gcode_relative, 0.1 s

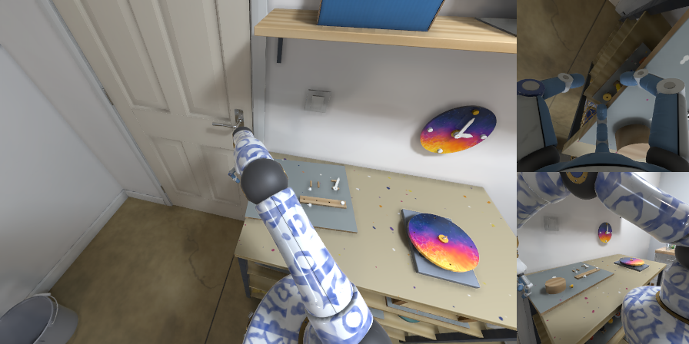R 534 360 10, 0 -1 -100, 10 -99 1, 58, tips 0 -37 139, 33 16 139, -33 17 139. Base. Camera 16 172 685, 65 17 -74, 25 -97 0

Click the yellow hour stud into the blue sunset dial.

G91 G1 X0.8 Y-4.8 Z0.0 A0.0 B0.0 C-0.2 S60.5
